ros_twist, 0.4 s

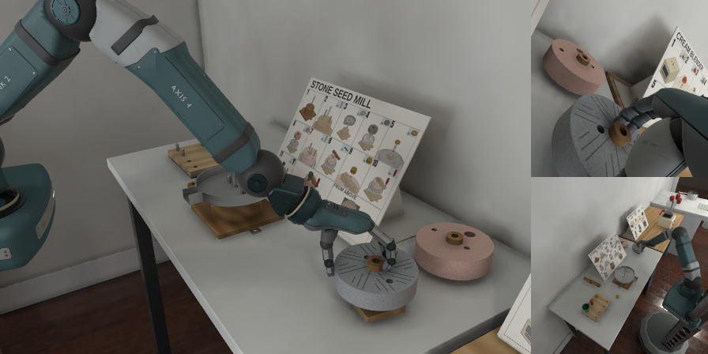R 675 -237 81, 21 -9 -97, 90 -37 23, 78, tips 15 -1 125, 25 93 125, 5 92 125. Base. Camera 366 -887 579, 21 88 -42, 97 -25 -5

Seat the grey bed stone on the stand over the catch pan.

twist: {linear: {x: -0.052, y: 0.121, z: 0.135}, angular: {x: 0.00, y: 0.00, z: 0.16}}
gripper: {position: 0.063}
thumb: {thumb_x: 0.000, thumb_y: 0.000, thumb_z: 0.000}
index: {index_x: 0.000, index_y: -0.004, index_z: 0.002}
middle: {middle_x: 0.000, middle_y: 0.000, middle_z: 0.000}
cmd_vel: {linear: {x: 0.000, y: 0.000}, angular: {z: 0.000}}
